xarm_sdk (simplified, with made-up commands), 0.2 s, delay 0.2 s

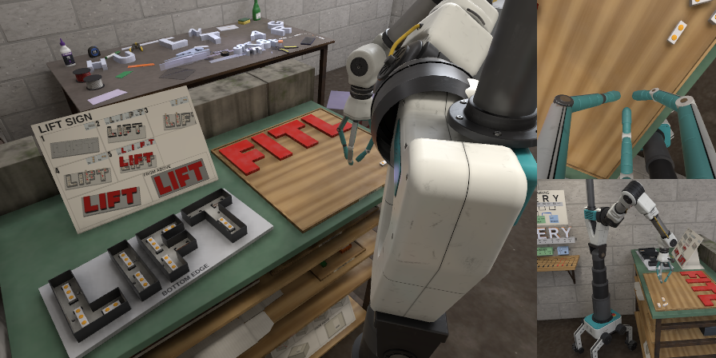R 115 -577 934, 0 1 -100, -79 61 0, 22, tips 0 -17 200, 15 9 199, -15 9 199. Base. Camera 98 352 1549, 23 -76 -60, -96 -27 -3
arm.set_servo_cartesian([114.8, -577.2, 933.8, -180.0, 0.4, -127.7])
arm.set_gripper_position(105)
arm.move_thumb(0.0, -17.4, 199.6)
arm.move_index(14.7, 8.6, 199.5)
arm.move_middle(-14.8, 9.0, 199.1)
base.move(0.0, 0.0, 0.0)

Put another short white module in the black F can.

arm.set_servo_cartesian([28.6, -648.0, 927.2, -180.2, -0.1, -128.5])
arm.set_gripper_position(106)
arm.move_thumb(0.0, -16.9, 199.8)
arm.move_index(14.7, 9.0, 199.2)
arm.move_middle(-14.0, 8.3, 199.3)
